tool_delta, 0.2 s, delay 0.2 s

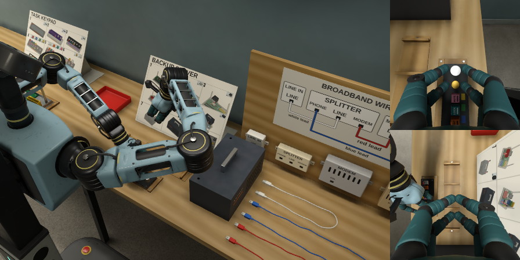R -141 862 987, -34 92 20, 54 2 84, 0, tips 19 -6 130, 19 8 131, -19 6 130, -19 -7 130. L -198 1010 859, 48 82 -31, -55 0 -84, 20, tips 19 18 131, 19 -18 131, -19 -18 131, -19 18 131. Base. Camera 1872, 0 69 73, 100 0 0

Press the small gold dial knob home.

R500500500500500500500t500502499i500496499m500497499r500504499 L500500498500500500487t500493500i500507500m500509500r500491500 B500500500
